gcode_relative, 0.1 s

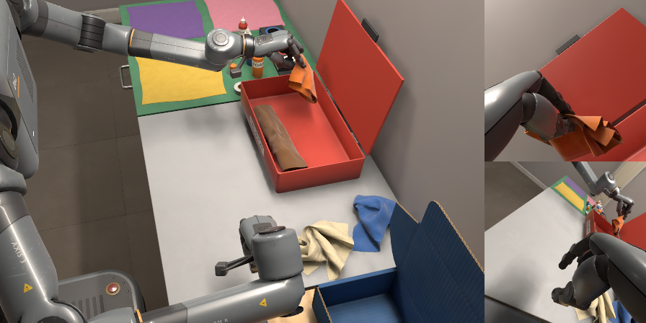R 485 -298 108, 2 8 -100, 13 99 8, 20, tips 17 21 124, 26 71 125, 6 44 75, -13 41 66. L 771 201 172, 72 -14 -68, -67 12 -73, 0, tips 14 -33 124, 24 -48 124, 6 -45 64, -14 -43 56. Base. Camera 300 -844 971, 20 67 -72, 96 -28 1

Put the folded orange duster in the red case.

T1 G91 G1 X0.0 Y0.0 Z0.0 A0.0 B0.0 C0.0 S19.8
T2 G91 G1 X2.0 Y0.2 Z-9.3 A0.2 B0.7 C-0.1 S0.0
